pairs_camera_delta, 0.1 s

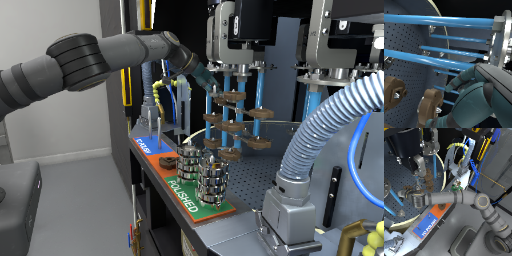R 83 -110 789, 64 77 -9, 42 -26 87, 34, tips 13 7 105, 14 70 106, 5 37 53. Base. Camera 1163, 1 -96 -29

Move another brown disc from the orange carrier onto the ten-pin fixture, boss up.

position x=-50 y=+2 z=-12 rotation rx=+0.0 ry=-0.5 rz=-0.2 grip=+8 thumb thumb_x=+0 thumb_y=-8 thumb_z=+0 index index_x=+0 index_y=+8 index_z=+0 middle middle_x=+0 middle_y=-1 middle_z=+4
